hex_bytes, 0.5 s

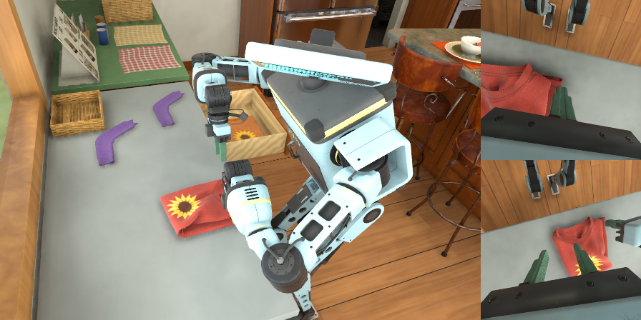R -23 807 958, 8 97 -24, 31 -25 -91, 49. L 34 913 761, 1 100 0, 31 0 -95, 0. Base. Camera 1741, 4 65 76, 100 -5 0

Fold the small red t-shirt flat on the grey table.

8008008008008008008E280B7F470B7927E3800FF0800800800
